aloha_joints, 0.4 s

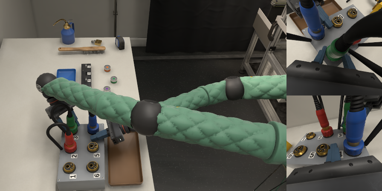R joints 63 -21 -81 61 -155 27 36, 737 649 93, 42 84 -33, 90 -45 0, 0. L joints 98 42 -131 40 -61 113 175, 834 692 105, -65 -5 -76, -8 100 0, 49. Torso joints 645. Camera 46 1106 1183, 49 -51 -71, -67 -74 8
[1.705, 0.736, -2.290, 0.696, -1.070, 1.967, 3.051, 0.44, 1.108, -0.361, -1.411, 1.071, -2.703, 0.474, 0.623, 0.00, 0.645]

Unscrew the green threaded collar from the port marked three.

[1.726, 0.737, -2.311, 0.746, -1.135, 1.942, 2.956, 0.58, 1.110, -0.361, -1.416, 1.068, -2.693, 0.477, 0.620, 0.00, 0.645]
